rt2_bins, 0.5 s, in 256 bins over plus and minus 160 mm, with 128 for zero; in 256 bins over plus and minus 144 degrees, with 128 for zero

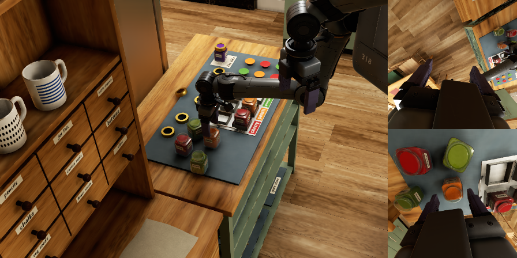R 332 -547 105, 0 0 -100, -76 -65 0, 70. L 316 -54 583, 0 0 -100, 0 -100 0, 94. Base. Camera 887 691 1333, -27 -69 -67, -90 43 -8

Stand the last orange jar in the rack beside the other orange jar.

0 128 127 100 128 128 128 64 128 128 128 128 128 128 0 128 128 128
